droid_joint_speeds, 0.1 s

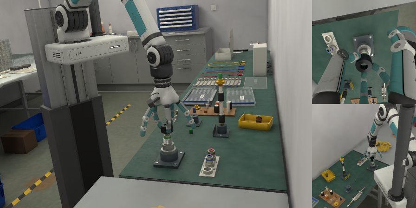R joints -2 51 98 0 30 -146, 602 22 137, 0 0 -100, -85 53 0, 38, tips 0 -27 146, 89 -29 145, 16 22 146, -17 22 146, -89 -29 145. Torso joints 861. Base. Camera 1376 -653 553, -74 60 -31, 66 75 -9

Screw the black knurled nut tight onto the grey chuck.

[0.00, 0.11, -0.03, 0.00, -0.08, 0.00, 0.85, 0.000, 0.000, 0.000, 0.000, 0.000, 0.000, 0.000, 0.000, 0.000, 0.000, 0.000, 0.000, 0.000, 0.000, 0.000, 0.000, 0.000, 0.000, 0.00]
